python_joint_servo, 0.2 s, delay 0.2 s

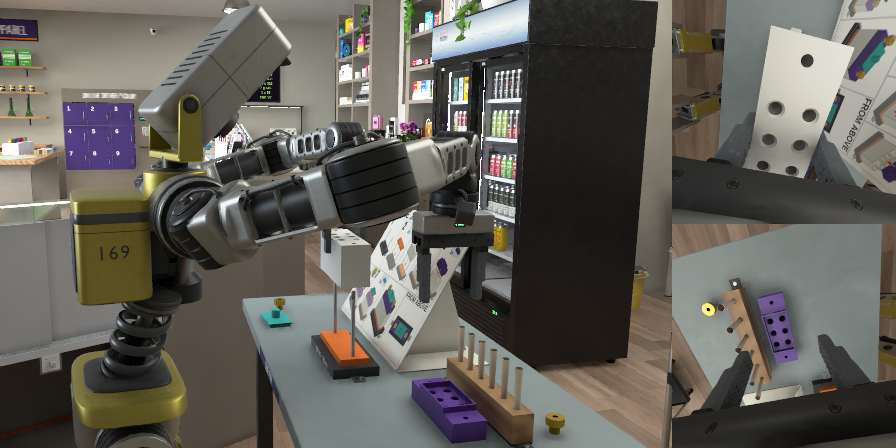R joints 129 65 -117 111 -72 93 -38, 389 -302 222, 0 0 -100, -99 16 0, 72. L joints 103 23 -83 106 105 -98 -14, 367 38 231, 0 0 -100, 99 -16 0, 56. Torso joints 423. Base. Camera -147 -1109 479, 39 91 -16, 92 -40 1
right.servo_j([2.259, 1.130, -2.048, 1.942, -1.255, 1.618, -0.657])
right.gripper.move(0.072)
left.servo_j([1.798, 0.402, -1.442, 1.858, 1.834, -1.715, -0.248])
left.gripper.move(0.056)
torso.move(0.423)
base.move(0.000, 0.000, 0.000)

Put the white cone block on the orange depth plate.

right.servo_j([2.259, 1.130, -2.048, 1.943, -1.255, 1.618, -0.656])
left.servo_j([1.750, 0.408, -1.472, 1.887, 1.779, -1.678, -0.237])
left.gripper.move(0.046)
